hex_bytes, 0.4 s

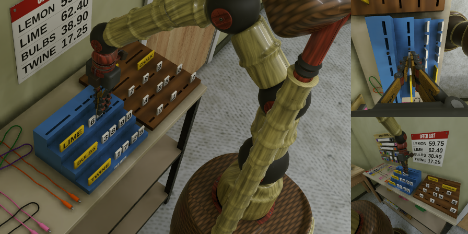R -39 1156 983, 0 100 1, 82 0 -57, 5. Camera 1302, 13 76 64, 99 -17 0

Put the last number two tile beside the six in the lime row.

8007FE8E17EC7EA81DFFF
